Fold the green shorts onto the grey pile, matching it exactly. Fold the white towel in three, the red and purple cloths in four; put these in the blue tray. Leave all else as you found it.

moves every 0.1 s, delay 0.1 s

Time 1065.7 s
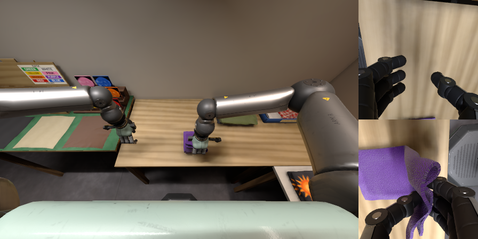C552 R524652321500600507501507400000t500496642i523512647m500513650r477511647e592556317 L433645336500599514500486599037t500528645i523474647m500474646r477474647e375544293 E500552

R501499492 B507500500
R501500494 B505500500
R501499494 B505500500
hold
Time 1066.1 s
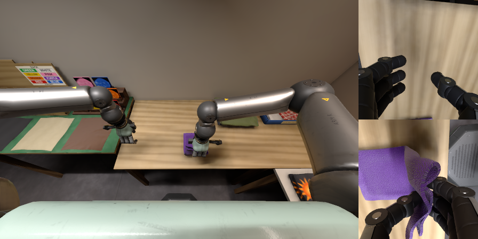C552 R524652318500600507501507400000t500496642i523512647m500513650r477511647e592557317 L433645336500599514500486599037t500528645i523474647m500474646r477474647e375544293 E500552

hold
R500499499
R500499498
hold
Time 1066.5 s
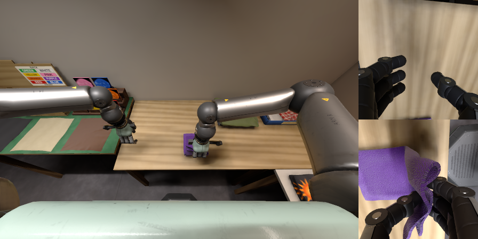C552 R524652317500600507501507400000t500496642i523512647m500513650r477511647e592557316 L433645336500599514500486599037t500528645i523474647m500474646r477474647e375544293 E500552

hold
hold
R501499504498500500500
R501499508497500500500e500492501
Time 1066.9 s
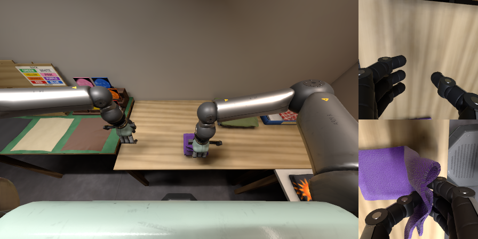C552 R524652318500600506501506400000t500496642i523512647m500513650r477511647e592557316 L433645336500599514500486599037t500528645i523474647m500474646r477474647e375544293 E500552

R500499511497500500500e498490502
R500499511496500500500e497491502
R500499510496500500500e496492502
R500499510497500500500e494490503
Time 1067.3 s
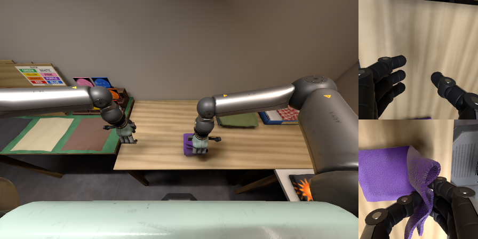C552 R524651322500600500501500400000t500496642i523512647m500514650r477511647e591553317 L433645336500599514500486599037t500528645i523474647m500474646r477474647e375544293 E500552

R501500510497500500500e494491503
R501500511496500500500e494493502
R501502511496501501500e496497502
R501506509496500501500
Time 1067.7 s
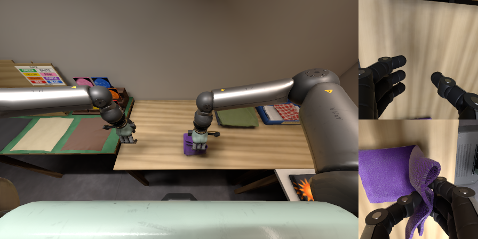C552 R524652327500600494500494400000t500496642i523512647m500514650r477511647e589549318 L433644336500599514500486599037t500528645i523474647m500474646r477474647e375544293 E500552

R501508508496500500500
R501507509496500500500
R501507510496500500500
R500507509496500500500
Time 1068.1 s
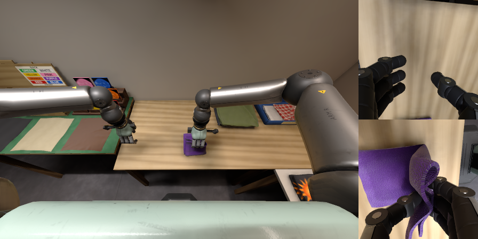C552 R524655331500599488500488401000t500496642i523512647m500514650r477511647e586552319 L433645336500599514500486599037t500528645i523474647m500474646r477474647e375544293 E500552

R500507508496500500500
R501507509496500500500
R501507509496500500500
R501507509496500500500
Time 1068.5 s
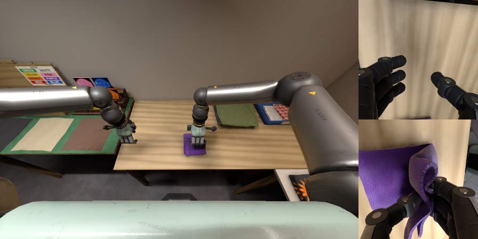C552 R524659336500598481500481402000t500497642i523512647m500514650r477511647e581554320 L433645336500599514500486599037t500528645i523474647m500474646r477474647e375544293 E500552

R501506508496500500500
R500506508496500500500
R501506508496500500500
R501506507496500500500
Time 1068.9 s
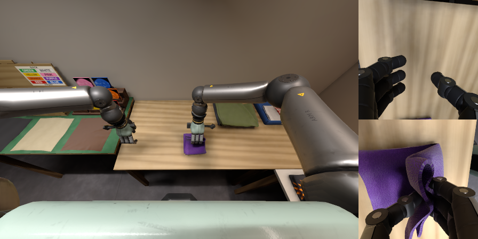C552 R524662339500597474500474403000t500497642i523512647m500514650r477511647e576556321 L433645336500599514500486599037t500528645i523474647m500474646r477474647e375544293 E500552

R501506507496500500500
R501506507496500500500
R501506507496500500500
R501506507497500500500
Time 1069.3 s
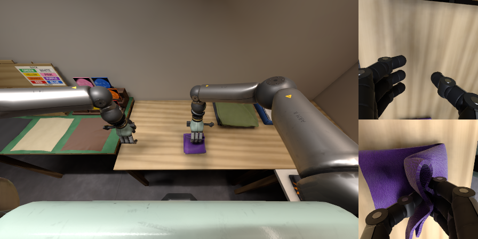C552 R524665343500595468500468405000t500497642i523512647m500514650r477511647e570559322 L433645336500599514500486599037t500528645i523474647m500474646r477474647e375544293 E500552

R501506507497500500500
R501505507496500500500
R500503504
hold
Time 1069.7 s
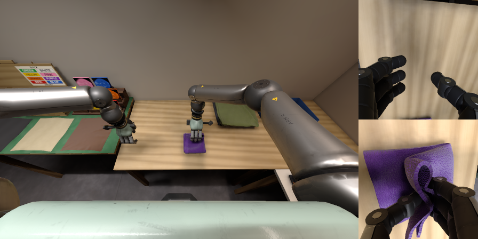C552 R524667346500593462500462407000t500497642i523512647m500514651r477511647e562562322 L433645336500599514500486599037t500528645i523474647m500474646r477474647e375544293 E500552

hold
hold
hold
R501499499
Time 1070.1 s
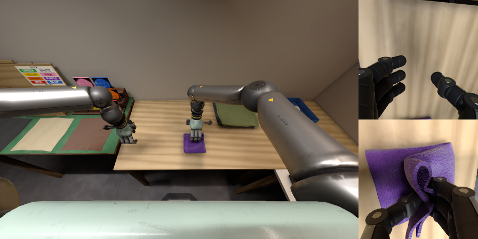C552 R524668346500593463500463407000t500497642i523512647m500514651r477511647e562562323 L433645336500599514500486599037t500528645i523474647m500474646r477474647e375544293 E500552

hold
R501500500
R501501502499500500500
R501502503
R501502504499500500500
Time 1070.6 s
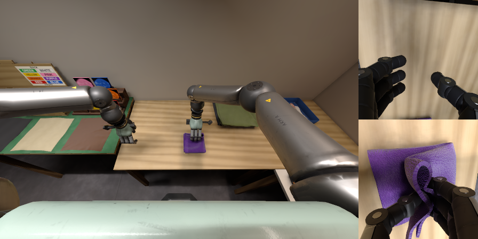C552 R524668347500592462500462408000t500497642i523512647m500514651r477511647e560563322 L433645336500599514500486599037t500528645i523474647m500474646r477474647e375544293 E500552

R502503504499500500500
R501503503499500500500
R501502502499500500500
hold
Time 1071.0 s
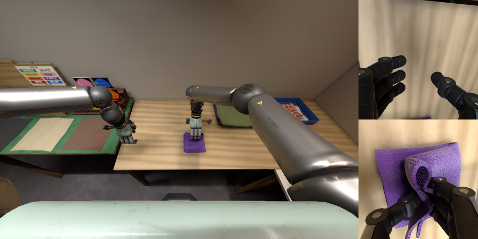C552 R524670349500592460500460408000t500497642i523512647m500514651r477511647e555565322 L433645336500599514500486599037t500528645i523474647m500474646r477474647e375544293 E500552

hold
hold
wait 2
R501499499t500496502i500498500m500492495r500499500
Rt500484504i500502500m500499495r500502500
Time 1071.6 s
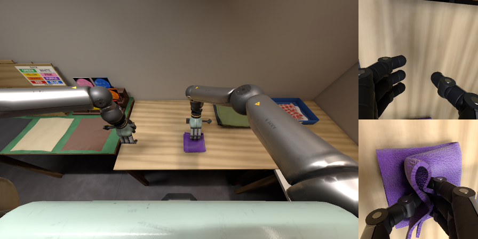C552 R524670350500592460500460408000t500497642i523512647m500515651r477511647e554565322 L433645336500599514500486599037t500528645i523474647m500474646r477474647e375544293 E500552

R501499499t500478504i500506499m500502494r500506500
R502499500t500474503i500510499m500506494r500509500
R502499500501500500500t500481501i500511500m500511498r500511500
R501499499t500490499i500511500m500512501r500511500
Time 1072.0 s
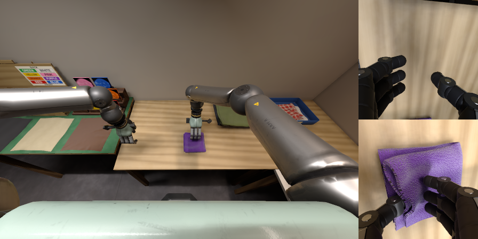C552 R524670350500592460500460408028t500473646i523520646m500519644r477519647e554565322 L433645336500599514500486599037t500528645i523474647m500474646r477474647e375544293 E500552

R501499499t500498499m500508502
R501499499i500504500m500505502
R501499499
Rm500501501
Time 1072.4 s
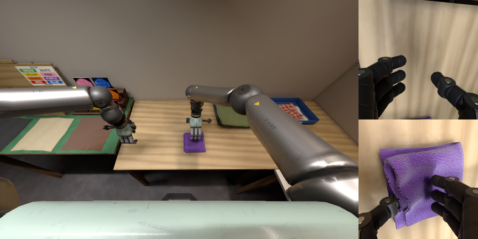C552 R524670351500592460500460408039t500471645i523527646m500527646r477526647e554565322 L433645336500599514500486599037t500528645i523474647m500474646r477474647e375544293 E500552

hold
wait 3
R501499497
hold
hold
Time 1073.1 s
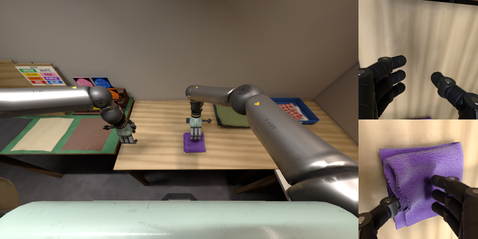C552 R524670350500592460500460408039t500471645i523527646m500527647r477527647e554565322 L433645336500599514500486599037t500528645i523474647m500474646r477474647e375544293 E500552

hold
R501498501501500500500
R501498504502500500500
R501499506502500500500
R502499506502500500500
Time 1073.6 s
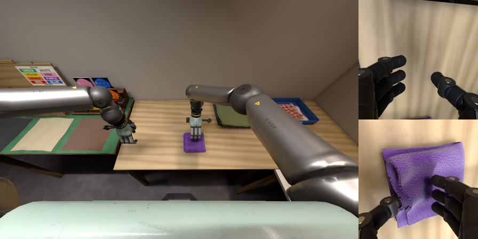C552 R524669352500592462500462408039t500471645i523527646m500527647r477527647e553564322 L433645336500599514500486599037t500528645i523474647m500474646r477474647e375544293 E500552

R501498505502500501500
R501498505502500501500
R501499505503500500500
R501499505503500500500
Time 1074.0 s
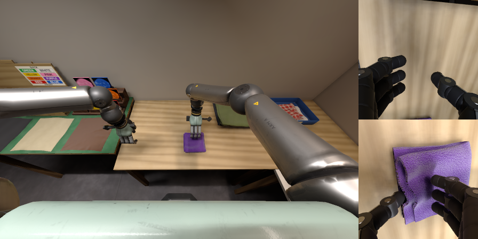C552 R524669355500593464500464407039t500471645i523527646m500527647r477527647e553564322 L433645336500599514500486599037t500528645i523474647m500474646r477474647e375544293 E500552

R501498504503500500500
R502498504503500500500
R501498504503500500500
R501498504503500500500
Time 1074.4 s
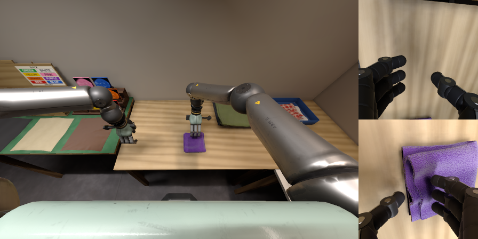C552 R524669358500595469500469405039t500471645i523527646m500527647r477527647e554563322 L433645336500599514500486599037t500528645i523474647m500474646r477474647e375544293 E500552

R501498502
R501499500501500500500
hold
R501499498
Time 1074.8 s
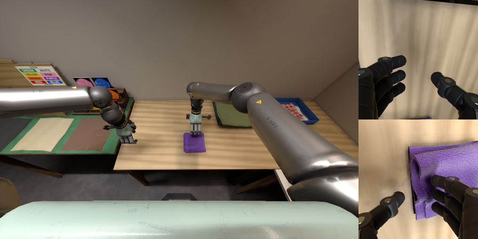C552 R524669359500596471500471404039t500471645i523527646m500527647r477527647e555563322 L433645336500599514500486599037t500528645i523474647m500474646r477474647e375544293 E500552

R501498497501501500500t500498500i500502500m500502500r500502500
R501494496504506499500t500495500i500506500m500505500r500506500
R501490494507511498500t500491500i500509500m500509500r500509500
R501487494509513497500t500489500i500511500m500511500r500511500
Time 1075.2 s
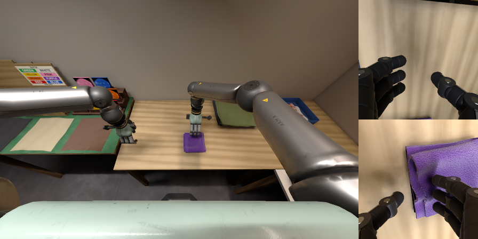C552 R524667358500597476492476403046t500467645i523531646m500531647r477531647e563560322 L434645336501599514500486599037t500528645i523474647m500474646r477474647e375544293 E500552

R501488493509514497500t500490500i500510500m500510500r500510500
R500491493506515498500m500506500
R500495493504516499500
R500498492503516499500
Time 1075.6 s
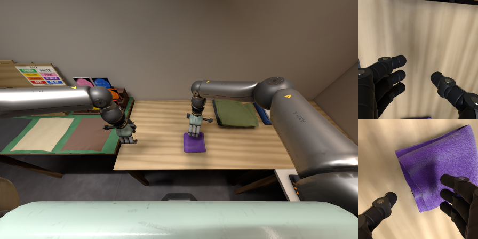C552 R524663357499599486469487406064t500458645i523540646m500540647r477541647e573559322 L433645336500599514500486599037t500528645i523474647m500474646r477474647e375544293 E500552

R500499491502516498500
R500499491502517498500
R500499491502517499500
R500498491502516499500
